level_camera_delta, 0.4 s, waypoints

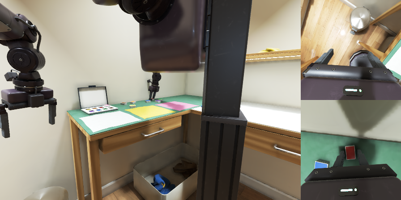R 15 210 1308, -21 97 16, 63 1 78, 40. L -381 159 421, -16 98 8, 44 0 90, 110. Base. Camera 1031, 0 17 99, 100 0 0

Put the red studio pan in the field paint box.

R500500500501500499488 L500500500 B500500500
